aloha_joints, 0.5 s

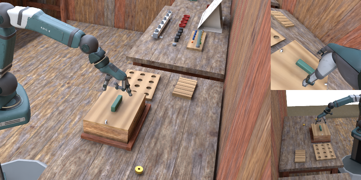R joints 41 6 102 35 4, 478 -338 160, 4 3 -100, 72 -70 1, 71, tips 15 -12 123, 16 105 124, 6 44 76. Torso joints 469. Base. Camera 16 -1313 858, 41 73 -54, 89 -46 6
[0.713, 0.100, 1.775, 0.610, 0.073, 0.74, 0.015, -0.012, 0.123, 0.016, 0.105, 0.124, 0.006, 0.044, 0.076, 0.469, 0.000, 0.000, 0.000]

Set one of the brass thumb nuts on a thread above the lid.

[0.774, 0.093, 1.786, 0.600, 0.064, 0.52, 0.015, 0.004, 0.125, 0.015, 0.091, 0.125, 0.006, 0.043, 0.075, 0.469, 0.000, 0.000, 0.000]
